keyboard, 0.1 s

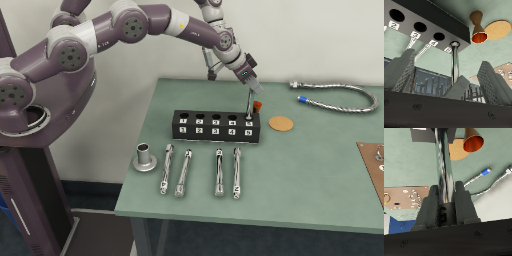R 199 610 986, 58 80 14, -23 0 97, 23. L 106 589 1086, 23 86 -45, 93 -7 36, 94. Base. Camera 812, -1 62 79, 100 2 0

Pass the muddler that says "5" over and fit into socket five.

R> f2 x23
